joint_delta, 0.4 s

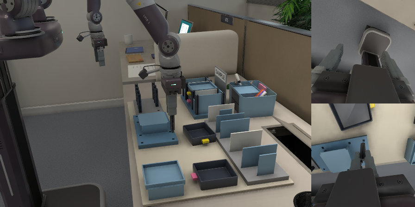R joints 21 68 9 70 0 33 -19, 514 -361 137, -1 1 -100, -5 -100 -1, 13. L joints 19 28 41 117 -1 -6 -9, 290 268 176, 0 0 -100, 17 -99 0, 94. Torso joints 836. Base. Camera 313 -1225 534, 16 91 -39, 98 -19 -5

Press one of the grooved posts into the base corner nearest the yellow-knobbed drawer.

R502532501476496488501487 L500500500500503500498500 B500500500
